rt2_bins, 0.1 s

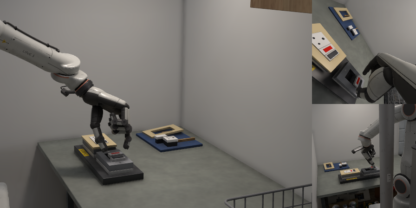R 525 81 961, 4 -40 -91, 99 10 0, 31, tips 21 30 176, 21 103 178, 9 61 103, -14 58 92, -31 56 80. Camera 165 -1480 1485, 29 93 -24, 95 -30 1

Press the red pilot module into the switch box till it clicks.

0 128 127 128 137 129 128 221 128 131 128 128 124 128 128 128 128 128 128 128 128 128 128
